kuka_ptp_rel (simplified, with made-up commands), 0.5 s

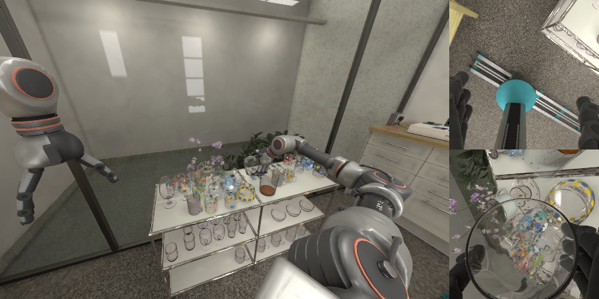R joints 120 107 -112 87 -92 57 10, 474 -727 921, 64 -11 -76, -64 48 -60, 95, tips 0 -58 145, 23 53 146, 0 54 146, -23 53 147. L joints 116 2 -94 56 -67 102 -34, 557 -43 1118, 0 0 -100, 0 -100 0, 126, tips 0 76 145, 23 -74 147, 0 -74 147, -23 -74 147. Torso joints 594. Base. Camera 111 -69 1357, 60 -68 -42, -75 -66 0

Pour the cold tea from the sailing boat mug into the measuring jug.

R: PTP_REL {A1 -4.76, A2 -14.05, A3 2.46, A4 14.39, A5 -20.48, A6 13.04, A7 23.50}
R: GRIP(79.5)
L: PTP_REL {A1 0.05, A2 0.00, A3 0.02, A4 -0.08, A5 0.02, A6 0.06, A7 -0.05}
